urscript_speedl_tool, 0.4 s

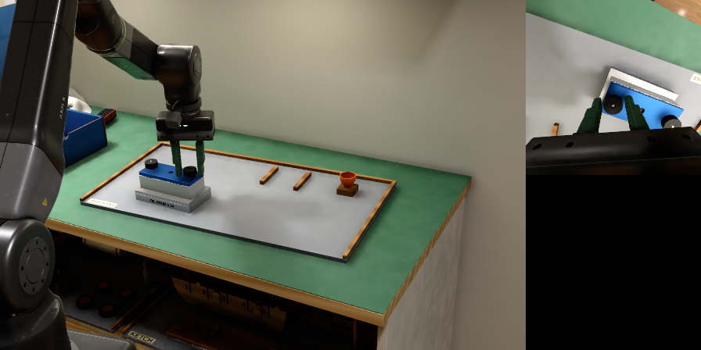R -175 632 1311, -1 100 0, -100 -1 4, 34. Camera 720, -2 44 90, 100 4 0

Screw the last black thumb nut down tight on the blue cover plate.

speedl(in_tool([0.001, -0.001, -0.003, 0.00, 0.00, 0.00]), a=5)
rq_move(176)
